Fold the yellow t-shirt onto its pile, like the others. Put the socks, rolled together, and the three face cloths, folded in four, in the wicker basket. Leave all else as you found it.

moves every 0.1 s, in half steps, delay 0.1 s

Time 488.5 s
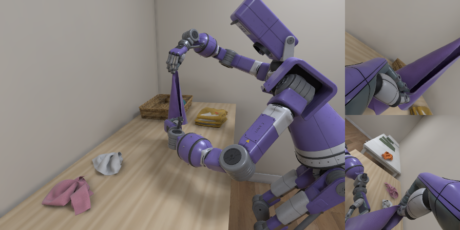C518 R500536537472595486454474415000t513543624i518552626m503547625r488547622e581527597 L505596523555504583583500445000t516463625i524450626m504450626r487453622e548595414

Lt502474490i495514494
Lm501508496
hold
Li494511495
hold
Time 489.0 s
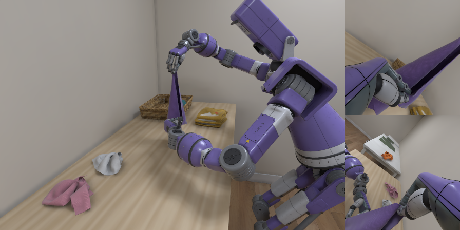C518 R500536537472595486454475415000t513543624i518552626m503547625r488547622e581527597 L505596523555503583583500445000t514462625i525453625m505450626r487453622e548595414

hold
Li499514494
Li500514494
hold
hold
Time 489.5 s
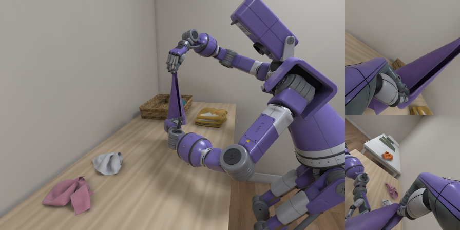C518 R500536537472595486454474415000t513543624i518552626m503547625r488547622e581527597 L505596523555504583583499445000t512461625i522453625m505450626r487453622e548595414

Li497511495
hold
R502498501500502500500 L501498498499500502500
R505496503498506499500 L502494492493498505500
R510492503498512499500 L502486483486496508500e483458464
R513490505498520499500 L503476474479494514500e478434449
